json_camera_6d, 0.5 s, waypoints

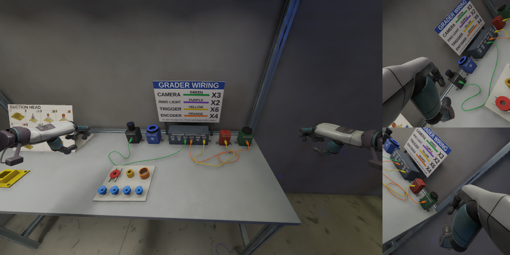R 522 78 569, 2 52 86, -44 -77 47, 16, tips 24 32 133, 26 84 135, 9 54 93. L -498 69 575, -2 52 85, -47 75 -47, 16, tips 24 -32 134, 26 -84 135, 9 -54 93. Base. Camera 1491, 0 -82 -58
{"right": {"position": [0.522, 0.078, 0.569], "rotation": [-0.900, 0.384, -0.208, -0.436, -0.766, 0.472], "gripper": 0.016, "thumb": [0.024, 0.032, 0.133], "index": [0.026, 0.084, 0.135], "middle": [0.009, 0.054, 0.093]}, "left": {"position": [-0.498, 0.069, 0.575], "rotation": [0.884, 0.408, -0.229, -0.467, 0.750, -0.468], "gripper": 0.016, "thumb": [0.024, -0.032, 0.134], "index": [0.026, -0.084, 0.135], "middle": [0.009, -0.054, 0.093]}, "base": [0.000, 0.000, 0.000]}

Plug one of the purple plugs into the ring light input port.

{"right": {"position": [0.521, 0.078, 0.565], "rotation": [-0.899, 0.386, -0.205, -0.436, -0.768, 0.469], "gripper": 0.016, "thumb": [0.024, 0.032, 0.133], "index": [0.025, 0.084, 0.135], "middle": [0.009, 0.054, 0.093]}, "left": {"position": [-0.500, 0.070, 0.571], "rotation": [0.884, 0.408, -0.228, -0.467, 0.753, -0.464], "gripper": 0.017, "thumb": [0.024, -0.032, 0.134], "index": [0.026, -0.084, 0.135], "middle": [0.009, -0.055, 0.093]}, "base": [-0.091, 0.041, 0.000]}
